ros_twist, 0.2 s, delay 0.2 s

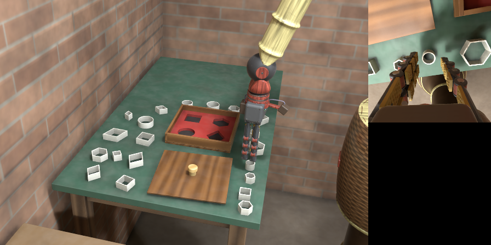R 464 112 868, 0 -1 -100, 0 -100 1, 43. Base. Camera 269 1236 1601, 30 -81 -50, -93 -36 2

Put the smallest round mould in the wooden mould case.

twist: {linear: {x: -0.004, y: 0.001, z: -0.079}, angular: {x: 0.00, y: 0.00, z: 0.00}}
gripper: {position: 0.043}
cmd_vel: {linear: {x: 0.000, y: 0.000}, angular: {z: 0.00}}
